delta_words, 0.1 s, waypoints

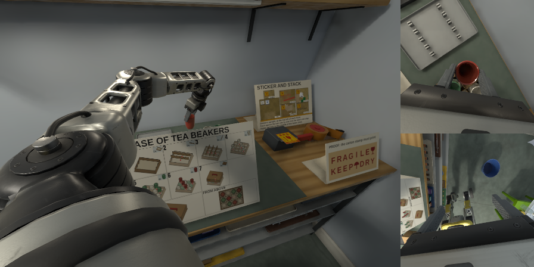R 365 124 -38, 0 100 0, 61 0 -79, 110. L -53 365 639, -36 91 20, 49 0 87, 51. Base. Head 52 36. Camera 527, 0 59 80, 100 0 0

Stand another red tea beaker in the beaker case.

R right 0 L right 90 down 2 near 31 ccw 4 close 5 B500500500 E499500
